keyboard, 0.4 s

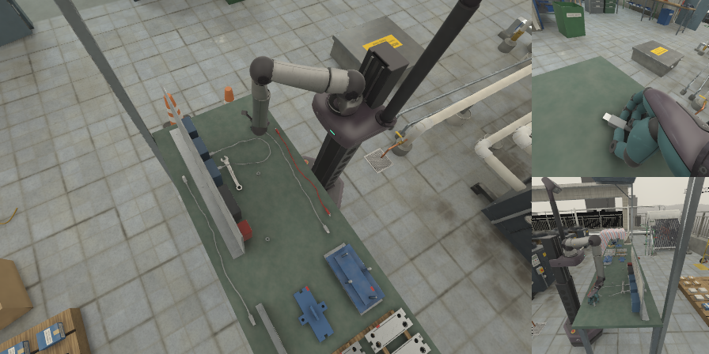R -6 1231 926, -36 89 27, 54 -3 84, 4, tips 18 32 105, 18 60 107, 6 44 73, -10 40 65, -21 39 59. Base. Camera 1227, 4 90 43, 100 -5 0

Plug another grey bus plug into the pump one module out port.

> r6 x4 thumb 0 7 -3 index 1 -6 -3 middle 0 0 -3 ring 0 0 -3 little 1 1 -3
